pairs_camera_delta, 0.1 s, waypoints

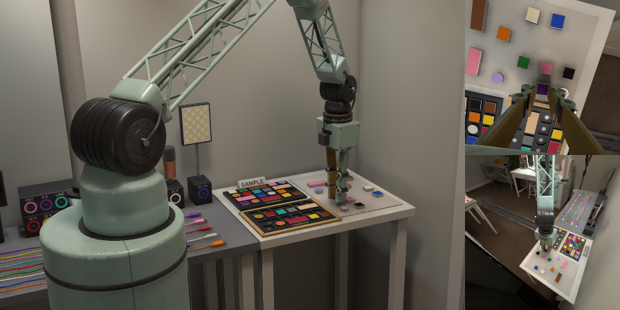R 329 120 1959, 4 95 32, 44 27 -85, 27. Base. Camera 795, -4 -95 -32

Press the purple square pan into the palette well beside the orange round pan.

position x=-20 y=-2 z=-22 rotation rx=-0.1 ry=+0.0 rz=+0.1 grip=-8 | base forward=+0 left=+0 turn_left=+0.0
